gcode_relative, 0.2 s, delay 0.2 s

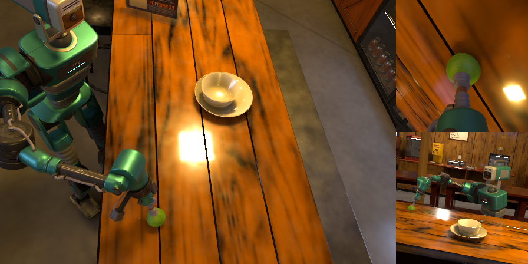R 612 -180 1100, 46 1 -89, -83 -36 -43, 0. Camera 838 -439 2007, -28 50 -82, 77 63 12

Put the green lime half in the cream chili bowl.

G91 G1 X-0.5 Y3.4 Z17.4
